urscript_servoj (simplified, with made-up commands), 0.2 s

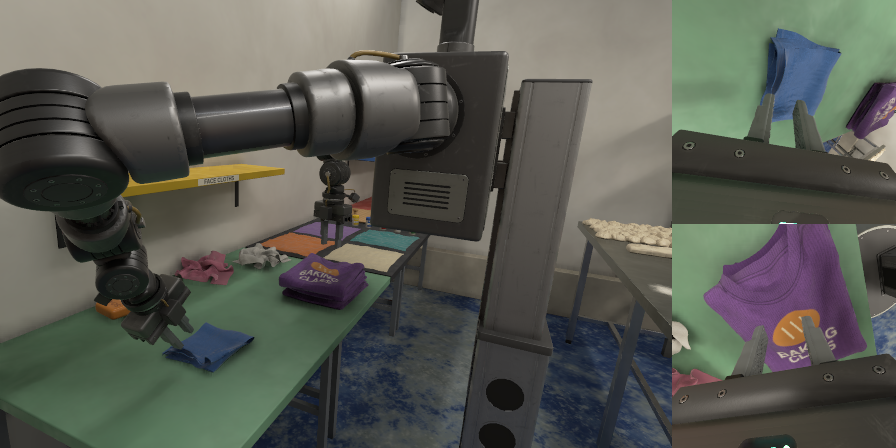R joints 97 41 -120 131 -67 -12 100, 383 -274 142, 0 0 -100, -97 25 0, 42. L joints 80 52 -116 101 -32 11 -44, 466 254 69, 0 -56 -83, 0 -83 56, 24. Torso joints 776. Base. Camera -48 778 467, 36 -90 -23, -92 -38 6
right: servoj([1.6895, 0.7152, -2.0971, 2.2822, -1.1622, -0.2168, 1.7535])
right: rq_move(159)
left: servoj([1.3885, 0.9094, -2.0297, 1.7548, -0.5670, 0.1995, -0.7608])
left: rq_move(200)
set_torso([0.776])
set_base([0.000, 0.000, 0.0000])

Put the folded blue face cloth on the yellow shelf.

right: servoj([1.6895, 0.7159, -2.0971, 2.2820, -1.1619, -0.2167, 1.7526])
left: servoj([1.4731, 0.8576, -2.0329, 1.8412, -0.6945, 0.0780, -0.6459])
set_base([0.000, 0.000, -0.0002])
